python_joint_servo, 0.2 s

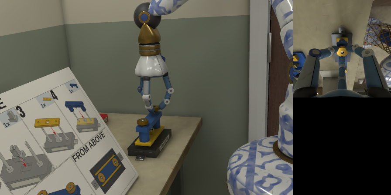R joints 66 36 57 107 -35 57 -142, 461 -171 103, -1 1 -100, -85 53 1, 24, tips 0 -20 146, 18 10 146, -17 10 146. Torso joints 504. Base. Camera 153 714 408, 33 -90 -29, -94 -33 -7
arm.servo_j([1.157, 0.627, 0.993, 1.866, -0.613, 1.002, -2.485])
arm.gripper.move(0.024)
arm.move_thumb(0.000, -0.020, 0.146)
arm.move_index(0.018, 0.010, 0.146)
arm.move_middle(-0.017, 0.010, 0.146)
torso.move(0.504)
base.move(0.000, 0.000, 0.000)

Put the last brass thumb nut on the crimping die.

arm.servo_j([1.154, 0.630, 0.989, 1.868, -0.616, 0.998, -2.482])
arm.gripper.move(0.009)
arm.move_thumb(0.000, -0.010, 0.142)
arm.move_index(0.004, 0.003, 0.139)
arm.move_middle(-0.004, 0.002, 0.140)
